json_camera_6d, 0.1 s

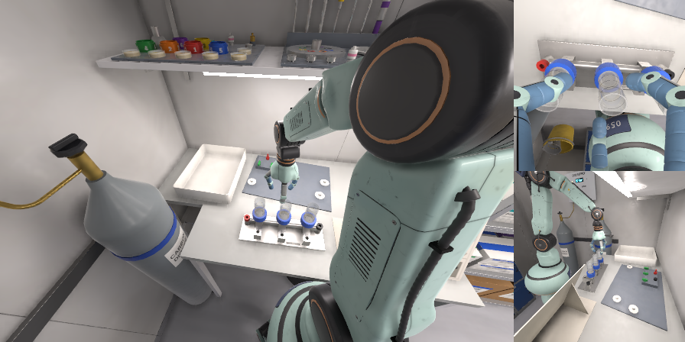R 92 75 645, 1 72 69, 84 37 -39, 66, tips 0 -41 147, 35 20 146, -35 21 147. Base. Camera 724, 0 -72 -69
{"arm": {"position": [0.092, 0.075, 0.645], "rotation": [0.540, -0.587, 0.603, 0.841, 0.371, -0.393], "gripper": 0.066, "thumb": [0.000, -0.041, 0.147], "index": [0.035, 0.020, 0.146], "middle": [-0.035, 0.021, 0.147]}, "base": [0.000, 0.000, 0.000]}

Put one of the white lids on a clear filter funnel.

{"arm": {"position": [0.090, 0.073, 0.648], "rotation": [0.540, -0.587, 0.603, 0.842, 0.372, -0.391], "gripper": 0.066, "thumb": [0.000, -0.041, 0.147], "index": [0.036, 0.020, 0.146], "middle": [-0.035, 0.020, 0.147]}, "base": [0.000, 0.000, 0.000]}
